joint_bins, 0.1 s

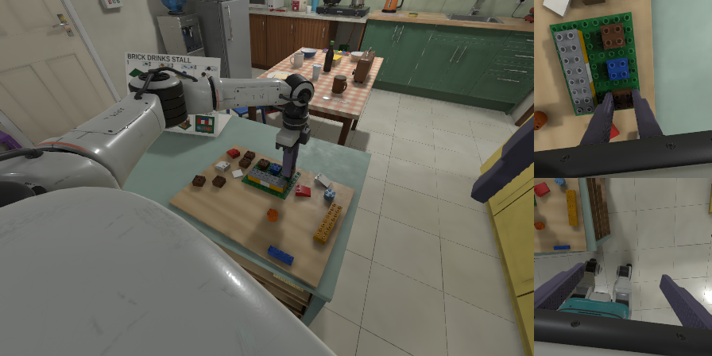R joints 138 25 -99 96 -46 97 -110, 363 -84 370, 0 0 -100, 0 -100 0, 128. L joints 83 45 -90 73 -93 84 -50, 555 328 46, 0 1 -100, 98 22 0, 31. Torso joints 371. Base. Head 41 45. Camera 131 53 512, 53 46 -71, 66 -75 0

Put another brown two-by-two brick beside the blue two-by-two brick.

128 128 128 128 128 128 128 255 127 128 128 128 128 127 128 39 128 128 128 128 128 128
